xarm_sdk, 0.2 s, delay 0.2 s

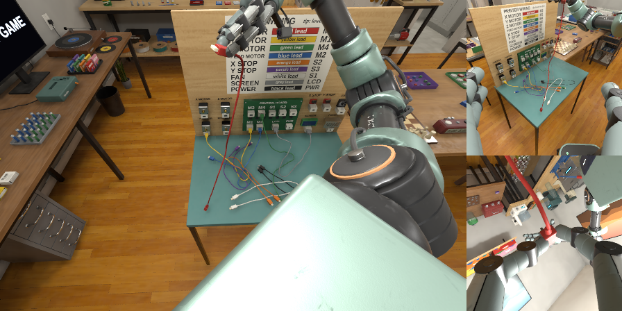R 373 -282 660, -11 93 -36, -87 8 48, 20, tips 0 -4 142, 12 19 148, -12 47 149. L 425 125 620, 0 -96 -29, -100 0 0, 126, tips 0 75 145, 12 -74 147, -12 -74 147. Base. Camera 105 -54 810, 45 -42 -78, -68 -73 0
right.set_servo_cartesian([373.1, -282.3, 660.4, 126.8, 53.1, -142.2])
right.set_gripper_position(134)
right.move_thumb(0.0, -3.6, 142.1)
right.move_index(11.5, 19.4, 148.4)
right.move_middle(-11.5, 47.3, 149.4)
left.set_servo_cartesian([425.1, 124.6, 619.9, -179.5, -73.0, -90.5])
left.set_gripper_position(850)
left.move_thumb(0.0, 75.1, 145.5)
left.move_index(11.5, -74.1, 146.5)
left.move_middle(-11.5, -74.1, 146.5)
base.move(0.0, 0.0, 0.0)

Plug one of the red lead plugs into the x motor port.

right.set_servo_cartesian([375.8, -281.0, 659.0, 126.6, 53.1, -142.4])
right.set_gripper_position(35)
right.move_thumb(0.0, 15.6, 130.1)
right.move_index(11.5, -13.9, 132.4)
left.set_servo_cartesian([429.4, 126.1, 617.9, -180.1, -73.0, -89.9])
base.move(-36.7, -42.7, 0.0)
